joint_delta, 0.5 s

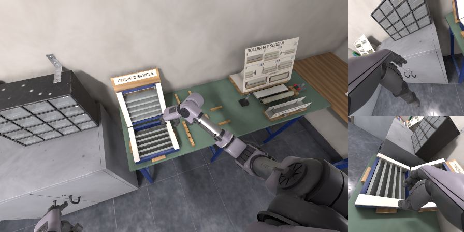R joints 5 26 102 47 -74 -34, 491 -338 149, 2 1 -100, 78 62 2, 38, tips 15 21 125, 23 73 126, 5 73 125, -11 40 66, -27 37 59. L joints 4 19 117 -164 83 -171, 469 222 217, 0 0 -100, -100 0 0, 96, tips 15 12 123, 26 -105 124, 5 -106 125, -16 -106 122, -40 -102 103. Torso joints 609. Base. Head -48 58. Camera 206 -51 887, 35 -39 -85, -74 -67 0

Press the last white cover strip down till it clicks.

R373706549621643608499t500501500i500500500m500500500r500500499l500500500 L500500500498500499500 B500500500 E501500
